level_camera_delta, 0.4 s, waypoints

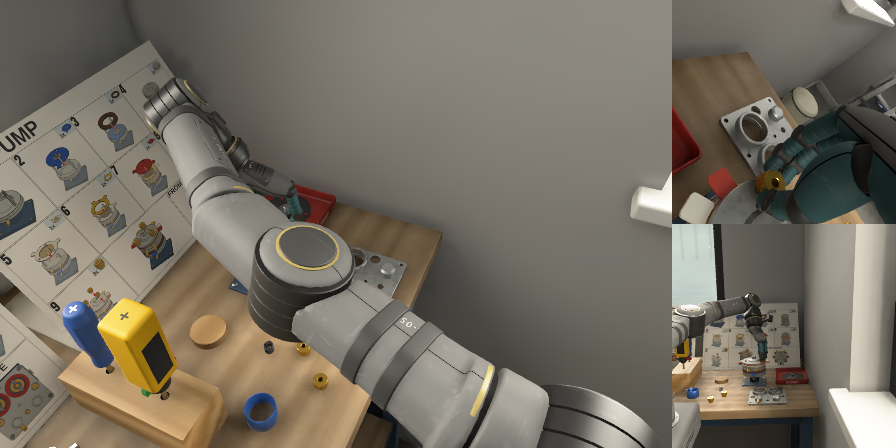R -104 532 565, 0 100 0, 98 0 -18, 12, tips 11 27 104, 20 51 105, 5 52 105. Base. Camera 638, -2 69 72, 100 3 0

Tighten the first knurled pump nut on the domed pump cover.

R499499500500456499506t500497500i500503500m501504500 B500500500
